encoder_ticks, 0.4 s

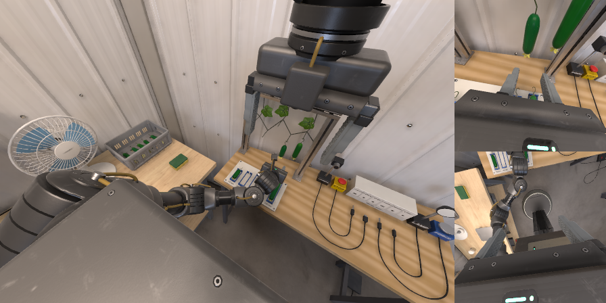R joints 154 -3 -98 101 -56 59 -150, 312 55 622, 0 0 -100, 0 -100 0, 110. L joints 27 8 -59 85 39 -49 21, 653 65 160, 89 -5 -46, -5 -100 0, 45. Torso joints 927. Base. Camera 118 41 782, 57 35 -74, 52 -85 0
3803,2012,934,3203,1413,2722,336,110,2359,2137,1382,3015,2494,1487,2286,45,927,0,0,2048

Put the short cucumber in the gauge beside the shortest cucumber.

3803,2012,935,3204,1413,2721,337,110,2371,2144,1340,2935,2566,1703,2314,45,927,0,0,2048
